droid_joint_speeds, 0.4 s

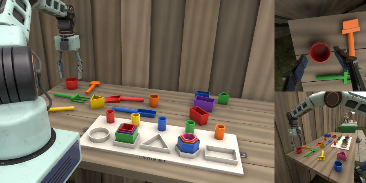R joints -37 65 -39 52 37 74 -4, 653 235 830, 0 0 -100, 15 -99 0, 74. Torso joints 277. Base. Camera -315 -345 1202, 89 23 -39, 26 -97 1

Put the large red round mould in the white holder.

[0.00, 0.04, 0.03, 0.02, 0.01, -0.07, -0.01, 0.46, 0.000, 0.000, 0.000, 0.000]
